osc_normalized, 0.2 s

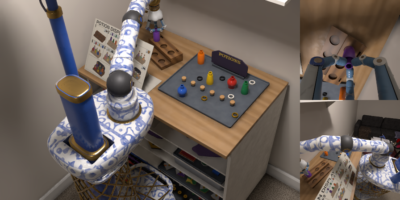R 647 299 120, 4 2 -100, 95 -30 4, 13, tips 0 -16 132, 11 6 132, -13 7 132. Base. Camera -718 -935 1409, 50 49 -71, 65 -76 -7

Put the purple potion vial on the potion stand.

[0.002, 0.000, -0.031, 0.000, 0.000, 0.000, 1.00, 0.000, 0.000, 0.000, 0.000, 0.000, 0.000, 0.000, 0.000, 0.000, 0.000, 0.000, 0.000]
